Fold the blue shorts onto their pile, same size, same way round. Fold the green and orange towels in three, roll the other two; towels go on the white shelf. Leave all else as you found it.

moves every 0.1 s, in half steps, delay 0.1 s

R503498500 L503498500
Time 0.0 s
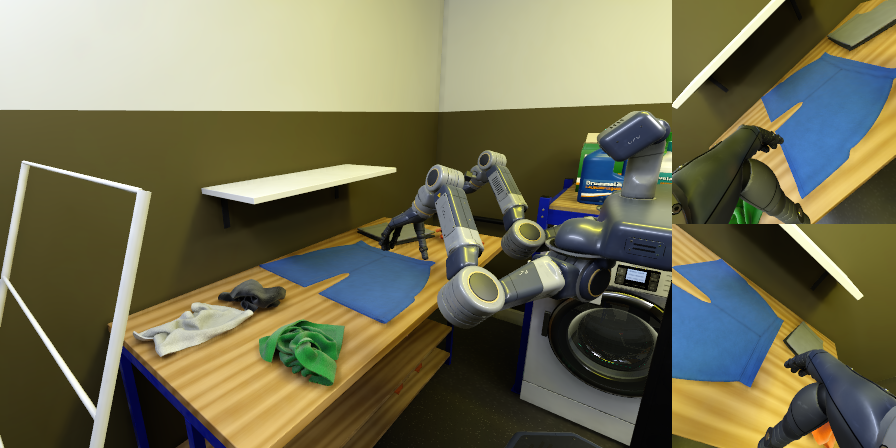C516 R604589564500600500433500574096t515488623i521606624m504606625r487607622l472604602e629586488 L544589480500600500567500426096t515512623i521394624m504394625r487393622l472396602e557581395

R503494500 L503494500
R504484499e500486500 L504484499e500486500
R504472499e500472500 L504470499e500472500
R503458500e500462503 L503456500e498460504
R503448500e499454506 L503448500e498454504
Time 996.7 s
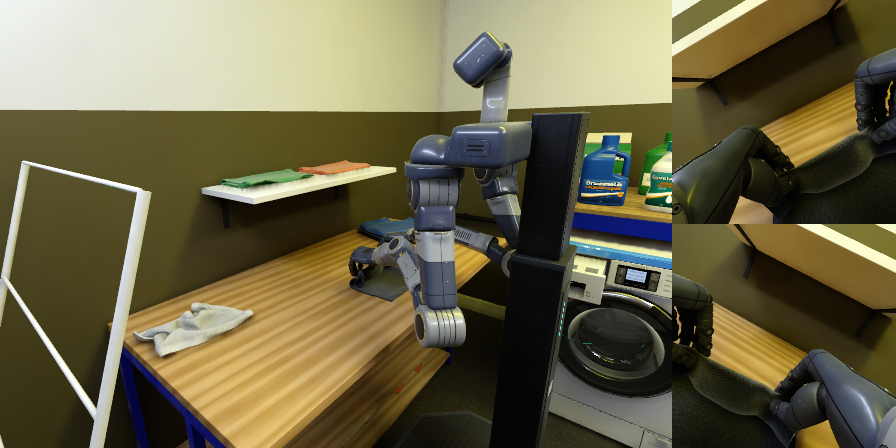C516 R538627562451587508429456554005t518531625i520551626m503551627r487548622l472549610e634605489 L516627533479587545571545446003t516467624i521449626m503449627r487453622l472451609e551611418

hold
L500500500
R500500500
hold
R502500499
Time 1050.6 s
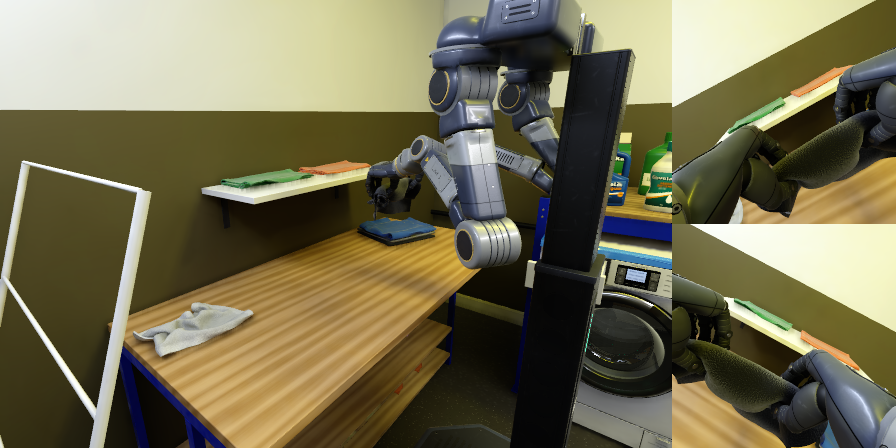C516 R542555533454588507429458556014t515530624i521559626m504559625r488553622l472554609e639550470 L522555510486588545566542437014t515472625i521443626m504444626r487450622l473449609e558558402

B533543502
B528537501
B521528501
B512516501
hold
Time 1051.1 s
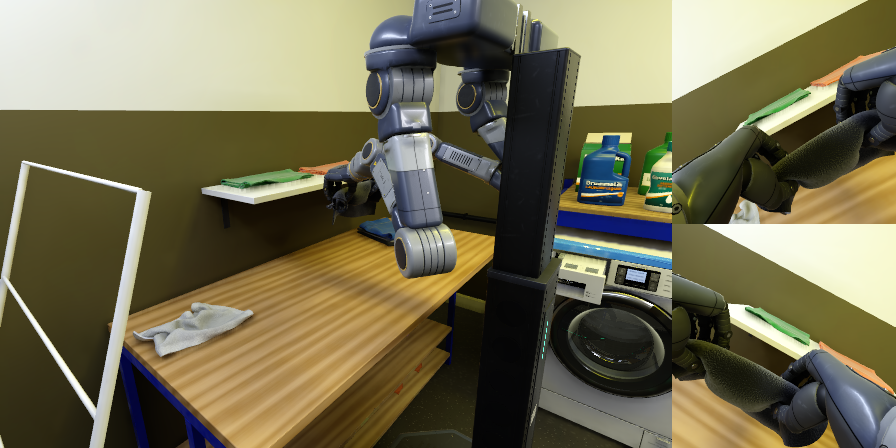C516 R518555528455589507428459556014t515530624i521559626m504559625r488553622l472554609e617550465 L498555505487589545566541438014t515473625i521443626m504444626r487450622l473449609e535558397

hold
hold
hold
hold
hold
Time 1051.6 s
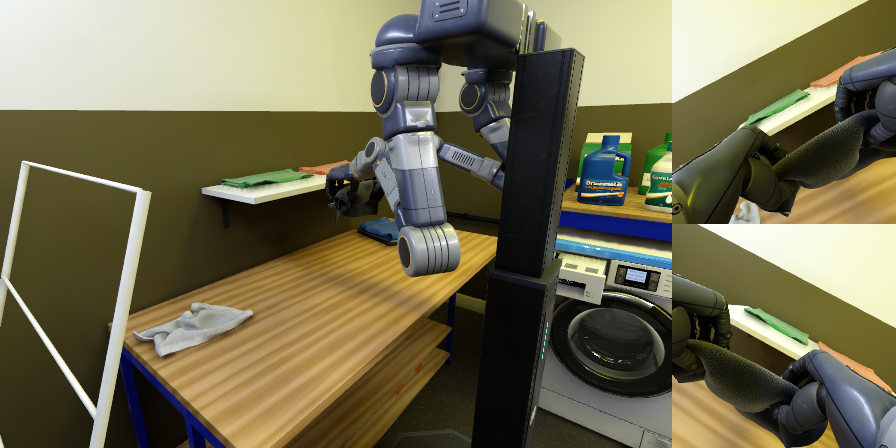C516 R520555529454589507428458556014t515530624i521559626m504559625r488553622l472554609e617550466 L500555505486589544566542438014t515472625i521443626m504444626r487450622l473449609e536558397

hold
hold
hold
hold
hold
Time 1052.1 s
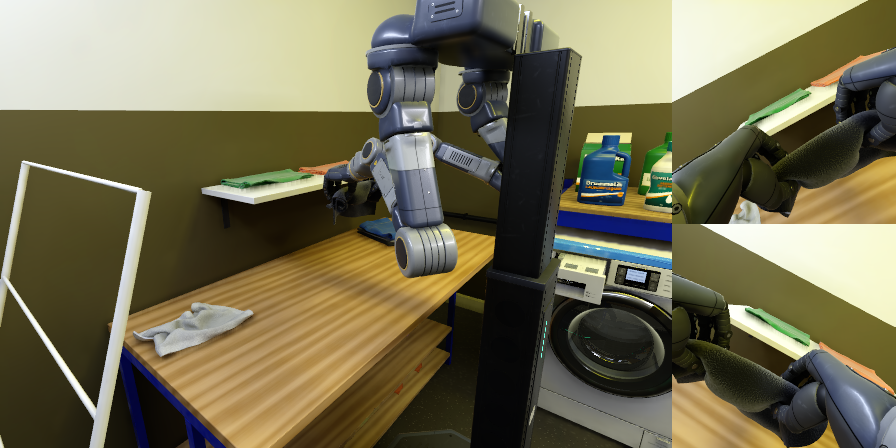C516 R520555529454589507428458556014t515530624i521559626m504559625r488553622l472554609e617550466 L500555505486589545566542438014t515472625i521443626m504444626r487450622l473449609e536558397

hold
hold
R498490501501500502500 L498490501501500502500
R498480504502502503500 L498480504502500503500
R496468508504502505500 L495468506504498502500
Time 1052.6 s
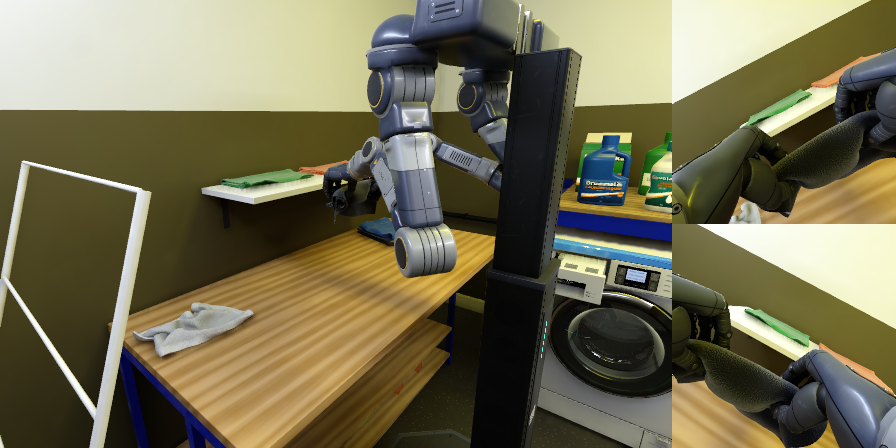C516 R519553529453588508429457556014t515530624i521559626m504558625r488553622l472554609e616551466 L499553506485588545566543438014t515472625i521443626m504444626r487450622l473449609e535559399

R493462510504502505500 L492462509505498504500
R490460513502502506500 L488458514505500506500
R486458515503502508500 L484458515505498506500
R484458515505502506500 L484458515506498505500
R484460515505502506500 L485460516506498505500
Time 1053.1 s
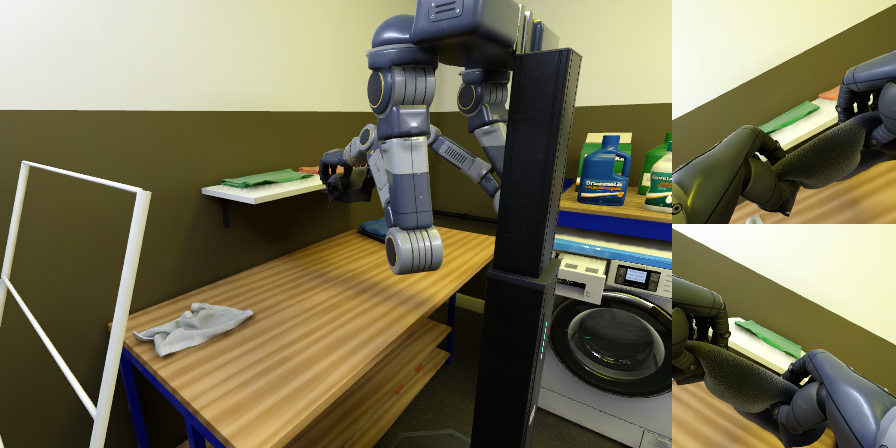C516 R515542533449585512433452556014t515530624i521559626m504559625r488553622l472554609e610557477 L495542509481585549565549441014t515472625i521443626m504444626r487450622l473449609e532562409

R482462516503502508500 L483464517506498505500
R483466517503502508500 L480466517506500505500
R481470519505502506500 L479468518506500505500
R480470517506502508500 L480470520506498505500
R480472520506502508500 L479474518508498507500
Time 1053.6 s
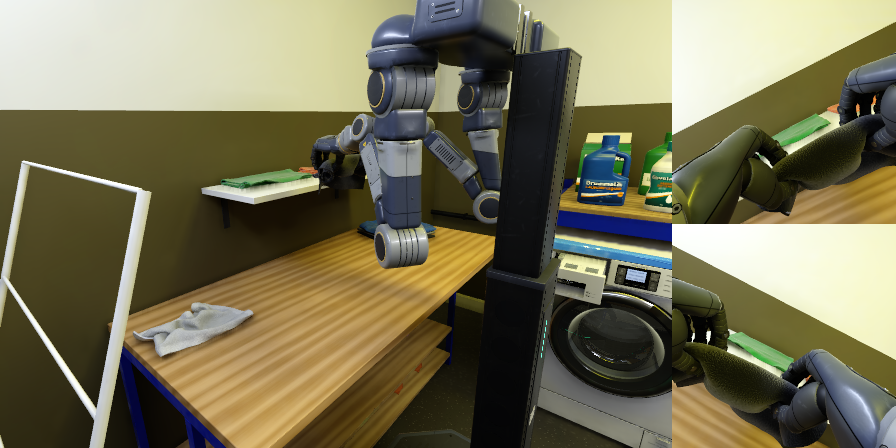C516 R509532538443581516437445555014t515530624i521559626m504559625r488553622l472554609e604562493 L489532515477581554563555445014t515472625i521443626m504444626r487450622l473449609e528563421

R478476521506502511500 L477476519509498508500
R475476521506504511500 L475476521509496508500
R472476523507504510500 L472476523509496508500
R469478525508502511500 L469480525512498509500
R469482528508502511500 L467482527512498509500
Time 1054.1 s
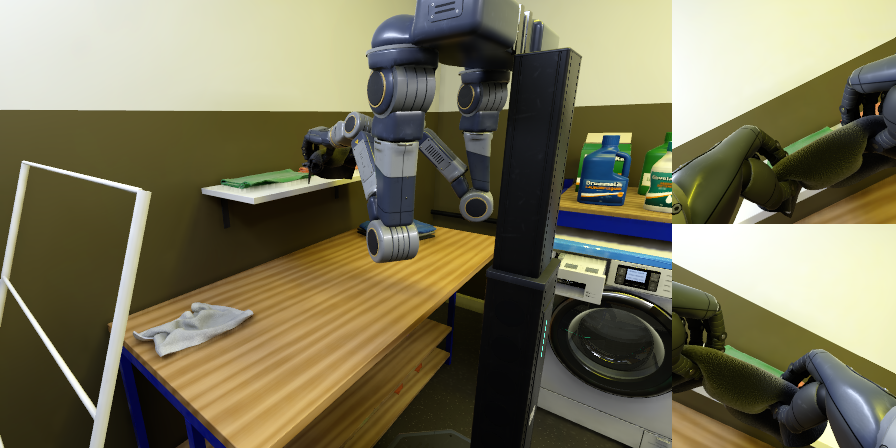C516 R501526546437574523444436553014t515530624i521559626m504559625r488553622l472554609e599563506 L481526522469574560560564451014t515472625i521443626m504444626r487450622l473449609e525563427

R469486525506502511500 L469486525509498508500
R469490525506502511500 L469490525509496508500
R469498525507504510500 L469498525510496507500
R471502524507504510500 L471502524509498506500
R472508523506502508500 L472508523508498507500
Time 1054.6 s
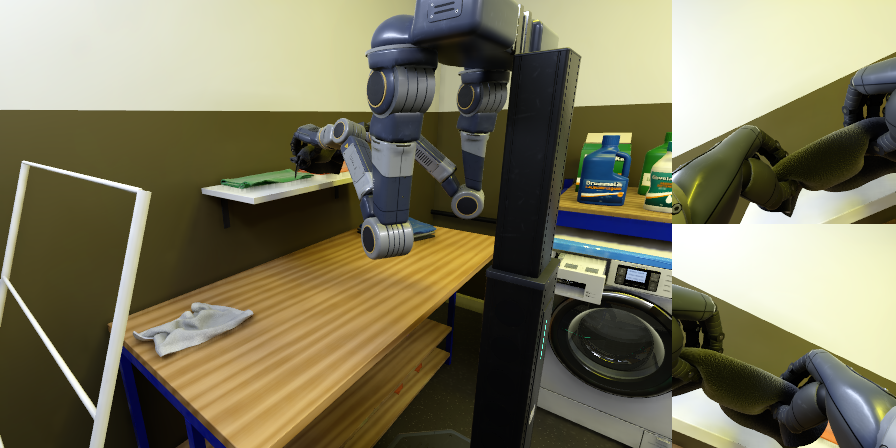C516 R492524554431567528452428550014t515530624i521559626m504559625r488553622l472554609e596563512 L472524530463567565556572458014t515472625i521443626m504444626r487450622l473449609e523563431

R475512523505502506500 L475512521506498505500
R480512517504502505500 L480512517505500504500
R486510511501500504500 L486508511502500503500
R494504505 L494504505
R500500500501500502500 L500500500501500502500
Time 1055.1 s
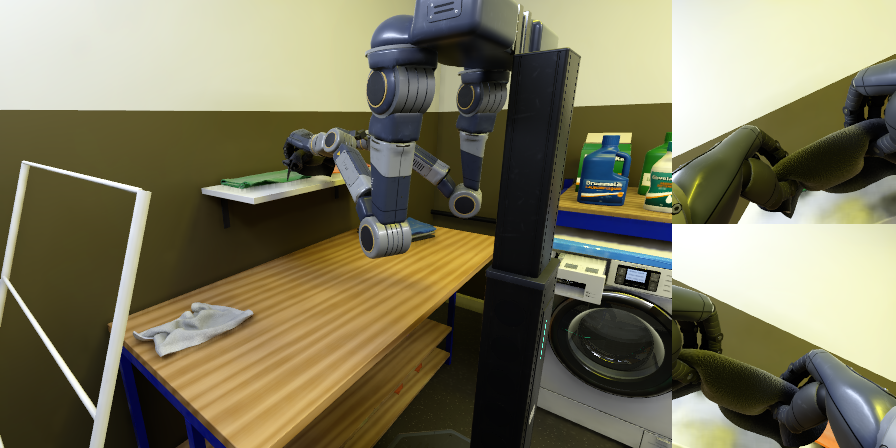C516 R487527559429563530455425549014t515530624i521559626m504559625r488553622l472554609e596562514 L466527535460563566554575461014t515472625i521443626m504444626r487450622l473449609e522563432

hold
hold
hold
hold
hold
